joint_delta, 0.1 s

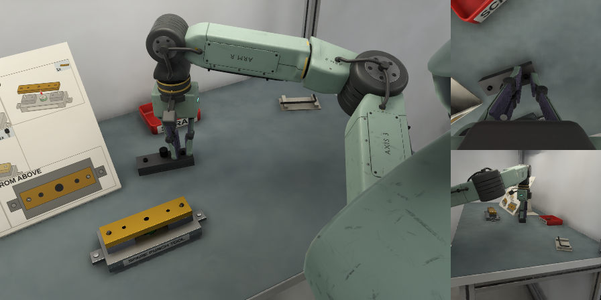R joints 52 106 -78 99 -72 99 -90, 718 -1 42, 0 -1 -100, -64 -77 0, 16. Torso joints 572. Base. Camera 113 305 587, 63 -44 -64, -58 -81 -2

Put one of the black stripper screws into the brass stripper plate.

R500500500500500500500484
